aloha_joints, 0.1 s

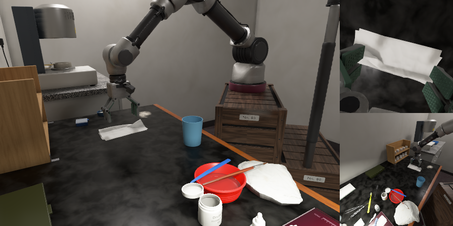R joints -48 49 85 0 46 87, 746 347 67, -1 -1 -100, 63 77 -1, 106. Camera 286 1145 376, 29 -90 -31, -96 -30 -3
[-0.831, 0.856, 1.487, -0.009, 0.811, 1.524, 0.94]

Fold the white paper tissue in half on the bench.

[-0.820, 0.890, 1.504, -0.009, 0.760, 1.513, 0.94]
